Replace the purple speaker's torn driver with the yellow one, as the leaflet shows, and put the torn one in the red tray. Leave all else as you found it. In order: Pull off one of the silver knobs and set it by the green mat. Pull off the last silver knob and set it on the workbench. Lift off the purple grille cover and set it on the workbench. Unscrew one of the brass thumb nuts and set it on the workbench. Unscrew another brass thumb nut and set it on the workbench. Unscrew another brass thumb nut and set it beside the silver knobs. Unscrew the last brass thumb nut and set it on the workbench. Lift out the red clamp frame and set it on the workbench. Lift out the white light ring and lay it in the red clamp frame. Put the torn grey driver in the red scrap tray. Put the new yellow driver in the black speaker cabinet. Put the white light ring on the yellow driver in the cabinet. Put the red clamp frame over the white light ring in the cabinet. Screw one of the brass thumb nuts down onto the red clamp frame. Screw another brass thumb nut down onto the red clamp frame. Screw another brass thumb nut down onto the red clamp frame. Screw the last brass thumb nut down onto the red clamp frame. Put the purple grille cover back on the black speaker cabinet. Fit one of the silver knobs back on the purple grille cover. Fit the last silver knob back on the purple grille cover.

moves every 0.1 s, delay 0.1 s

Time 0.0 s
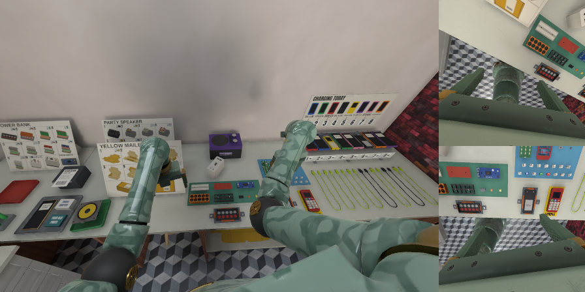C543 R567640353500600499595500531110e533603294 L455641336500600499595500531110e449602266 E482543

hold
L499499500
L497498503502500501500
L492496507504500502500e487500501
R500499499 L487493511507500503500e476500501
L482492513509501503500e468499501
L479492514510502503500e461497500
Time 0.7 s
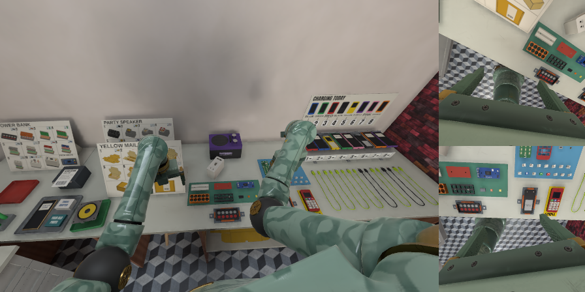C543 R567640353500600499595500531110e533603294 L451639339496600507595502531110e441601266 E482543

L476493512510503504500e453494498
L474497508510504504500e447491496
L471503500508505503500e442487492
L468510491504504502500e440482488
L464516480501503501500e439478484
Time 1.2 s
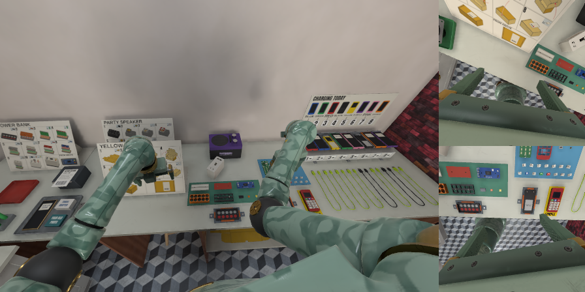C543 R567640353500600499595500531110e533603294 L437638343490597523597504525110e413596263 E482543

L460522470498501500500e441475479
L456526459495499498500e444472474
L454528450492496496500e449469471
L454527444491493495500e455469468
L457524441491491495500e462471468
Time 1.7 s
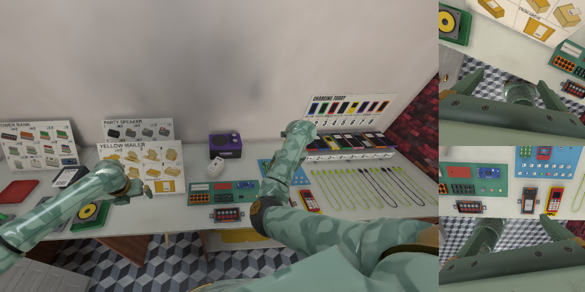C543 R567640353500600499595500531110e533603294 L415651324492598516596504527110e385581250 E482543

L461519442491490495500e469474468
L467515446492489495500e476477471
L475511454493490495500e482480475
L483508465495492496500e488486482
L489505476496494497500e493491488
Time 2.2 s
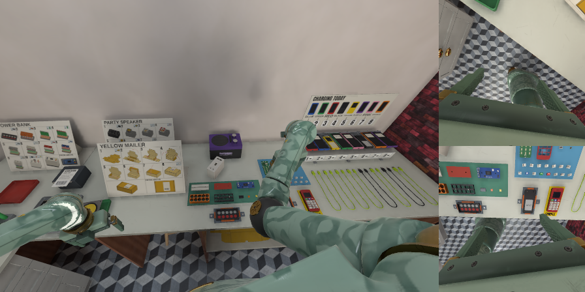C543 R568640353500600499595500531110e533603294 L397660297498600503590500543110e373570236 E482543

L495501489
hold
hold
hold
hold
R501499500500499499500
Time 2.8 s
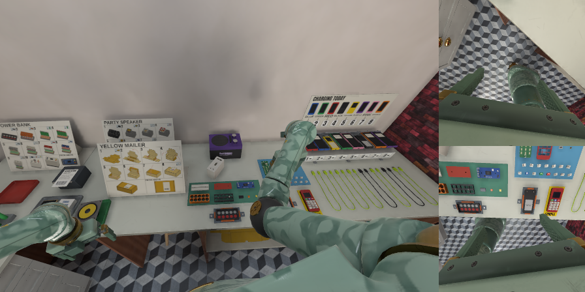C543 R567640353500600499595500531110e533603293 L395661293500600500588500547110e373569235 E482543

R505498500500497497500
R509497500500494494500
R514496501501490490500
R518493502501487486500
R522490504500483483500e502504496
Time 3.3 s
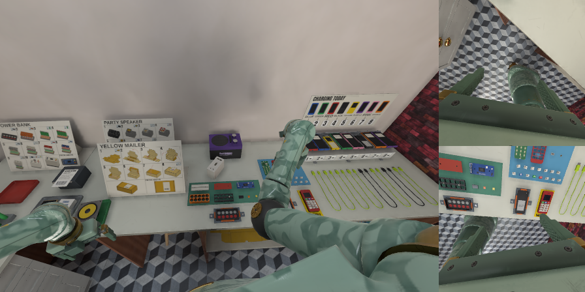C543 R573638354514599501589487544110e534605292 L395661293500600500588500547110e373569235 E482543

R524486506499480480500e502504496
R526482508499477476500e504506494
R526476511498475473500e505507491
R524469514497472470500e506508491
R520462518495470467500e507509489
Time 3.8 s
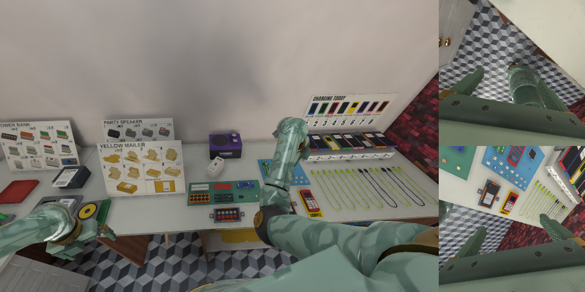C543 R586627359553584513549458576110e536608289 L395660293500600500588500547110e373569235 E482543

R514456522494468463500e508509488
R506451526493467460500e510510487
R496449529494468457500e513511485
R486449531495469456500e517511485
R473454534497469455500e522512484
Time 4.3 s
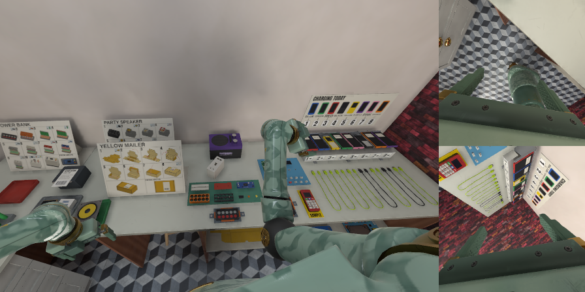C543 R587602373581536546467463587110e542612283 L395660293500600500588500547110e373569235 E482543

R460464535500468456500e528512484
R446477534501466458500e533511483
R435492530503464461500e538509484
R431510525505461468500e545507487
R438527520504458479500e551502492
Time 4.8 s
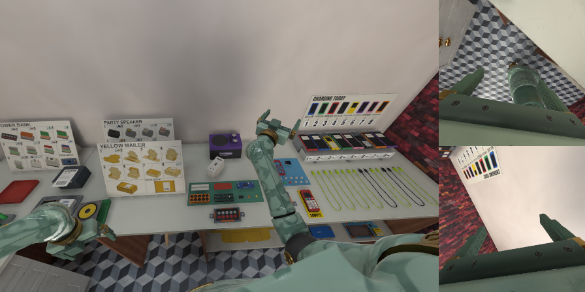C543 R558593390545484588412507546110e558617275 L396660293500600500588500547110e373569235 E482543

R453540515501458490500e555496497
R470549509495461499500e555491501
R484557503488465503500e553487503
R495565497481468505500
R504573489474470503500e551478505
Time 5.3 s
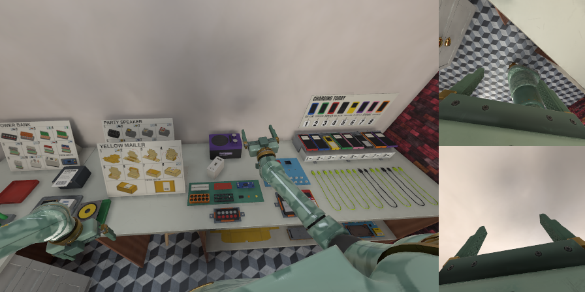C543 R543620393479494598403511480110e585613275 L395660293500600500588500547110e373569235 E482543

R503576481470470492500e548473511
R486566475479464470500e536470523
R466544475498456451500e521471533
R460527477514452445500e510474536
R467518479522451448500e504476534
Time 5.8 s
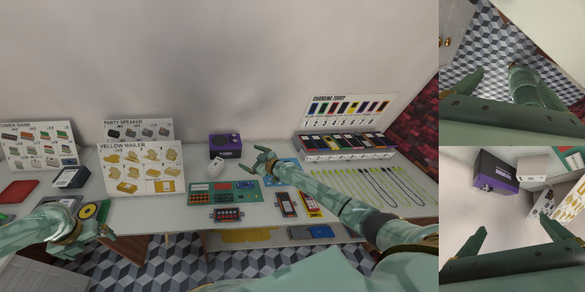C543 R531648382437542565455549425110e599600286 L395660293500600500588500547110e372569235 E482543

R479515479524450452500e502477530
R492515479524450456500e501477527
R504516480523451460500e502477524
R514515483521452464500e502477521
R522514486518453466500e502478519
